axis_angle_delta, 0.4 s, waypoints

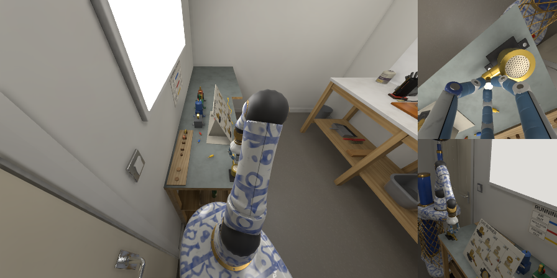R 399 -233 87, -1 0 -100, 3 100 0, 12, tips 0 -12 146, 14 8 146, -12 7 146. Base. Camera 14 117 759, 64 -29 -71, -42 -91 0

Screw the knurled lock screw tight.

position: -0.1 -0.1 0.1; rotation: -0.01 0.01 -1.00 50.9; gripper: 0.0; thumb: 0.0 1.4 -0.8; index: -2.1 -1.1 -1.3; middle: 1.8 -1.1 -1.2
base: 0.0 0.0 0.0
